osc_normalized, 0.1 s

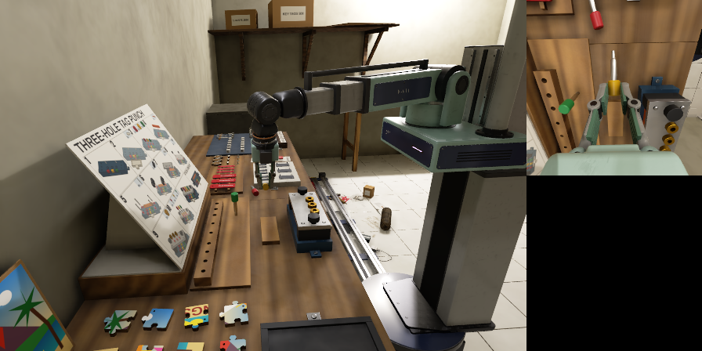R 612 168 92, 0 -18 -98, -100 -2 0, 19. Base. Camera 647 980 443, -3 -93 -37, -100 5 -3

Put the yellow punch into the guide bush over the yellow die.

[-0.068, 0.063, 0.065, 0.217, 0.012, 0.022, 0.80, 0.000, 0.000, 0.000]
